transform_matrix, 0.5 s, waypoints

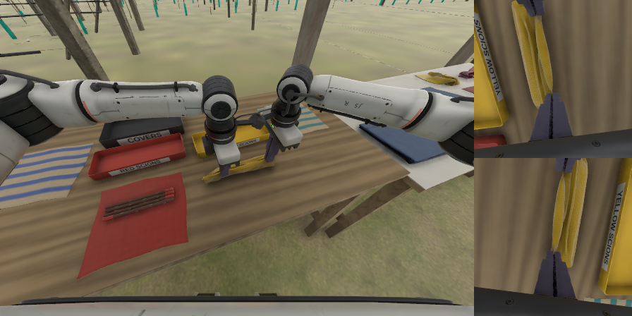R 502 -109 66, 11 4 -99, 94 33 11, 2. L 444 41 66, 10 3 -99, -94 -33 -11, 2. Base. Head 0 49. Camera 148 0 468, 66 0 -75, 0 -100 0
right matrix: -0.334 0.937 0.105 0.502 0.942 0.332 0.038 -0.109 0.001 0.112 -0.994 0.066; gripper: 0.002
left matrix: 0.336 -0.936 0.103 0.444 -0.942 -0.334 0.034 0.041 0.002 -0.109 -0.994 0.066; gripper: 0.002
base: 0.000 0.000 0.000
head: 0.000 0.851

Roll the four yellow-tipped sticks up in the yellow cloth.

right matrix: -0.335 0.924 0.185 0.461 0.942 0.327 0.070 -0.124 0.005 0.198 -0.980 0.050; gripper: 0.000
left matrix: 0.337 -0.923 0.189 0.403 -0.942 -0.331 0.061 0.027 0.006 -0.199 -0.980 0.050; gripper: 0.000
head: 0.002 0.851
